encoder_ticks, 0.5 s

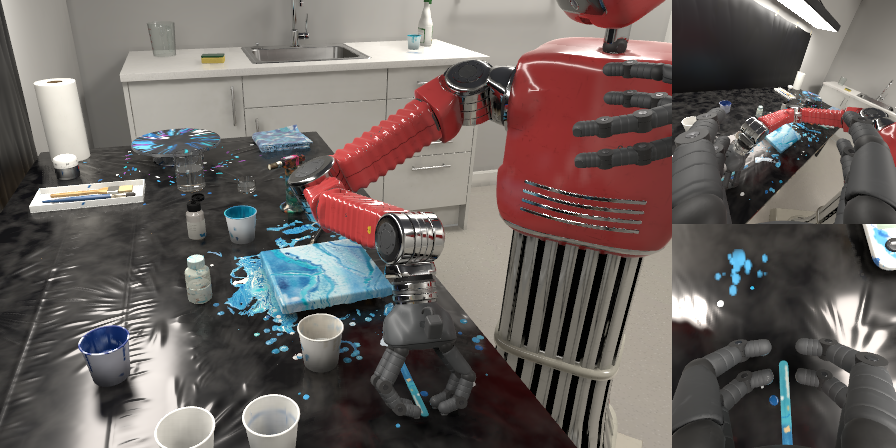R joints 66 36 -64 103 56 -72 109, 609 -91 10, 39 33 -86, 64 -77 0, 23, tips 18 -20 130, 18 20 130, -18 20 130, -18 -20 130. L joints 66 25 -17 109 -70 78 -97, 473 35 401, -7 -98 -16, -97 3 25, 126, tips 18 74 147, 18 -74 147, -18 -74 147, -18 74 147. Torso joints 308. Camera 1158 91 560, -78 -45 -43, -50 86 0
2804,2458,1325,3216,2685,1232,3294,23,18,-20,130,18,20,130,-18,20,130,-18,-20,130,2804,2327,1859,3283,1251,2934,947,126,18,74,147,18,-74,147,-18,-74,147,-18,74,147,308

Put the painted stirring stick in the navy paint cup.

2803,2458,1325,3216,2685,1233,3294,12,18,-15,130,18,13,130,-18,13,130,-18,-13,131,2805,2327,1859,3283,1251,2934,947,126,18,74,147,18,-74,147,-18,-74,147,-18,74,147,308
